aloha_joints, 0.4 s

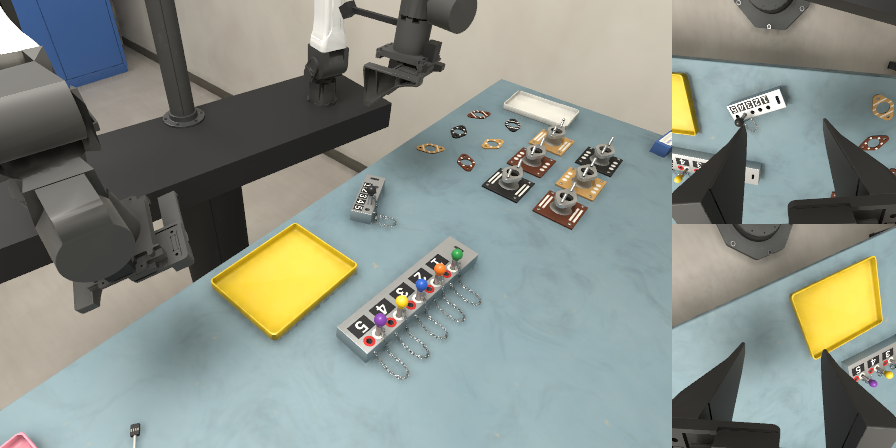R joints 1 28 78 77 71 18, 399 -225 158, -5 33 -94, 30 90 30, 75. L joints 4 -1 103 76 84 24, 294 247 187, 3 -10 -99, -33 94 -10, 75. Camera 835 -305 565, -56 48 -68, 62 78 4
[0.078, -0.009, 1.795, 1.322, 1.471, 0.416, 1.00, 0.017, 0.480, 1.362, 1.350, 1.234, 0.307, 1.00]

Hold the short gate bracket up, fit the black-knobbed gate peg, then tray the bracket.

[0.043, -0.028, 1.898, 1.215, 1.399, 0.656, 1.00, 0.041, 0.518, 1.240, 1.477, 1.055, 0.526, 1.00]
